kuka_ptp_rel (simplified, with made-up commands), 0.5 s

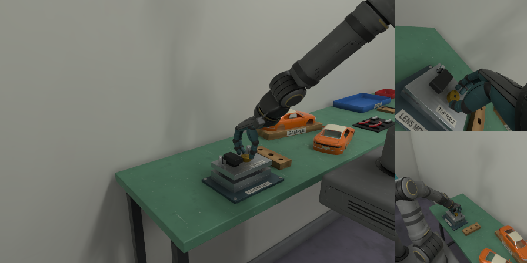R joints 67 -22 113 131 -28 18 77, 360 244 80, 1 -1 -100, 100 1 1, 25, tips 13 20 105, 20 58 106, 5 57 105. Torso joints 513. Base. Camera -155 762 413, 77 -54 -35, -58 -81 -2

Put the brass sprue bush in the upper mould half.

PTP_REL {A1 -24.98, A2 13.12, A3 -23.11, A4 -2.97, A5 -10.12, A6 13.57, A7 2.01}
GRIP(60.5)
SET_thumb({thumb_x 0.0, thumb_y -13.7, thumb_z 0.0})
SET_index({index_x 0.0, index_y 14.1, index_z 0.1})
SET_middle({middle_x 1.0, middle_y 14.8, middle_z 0.1})
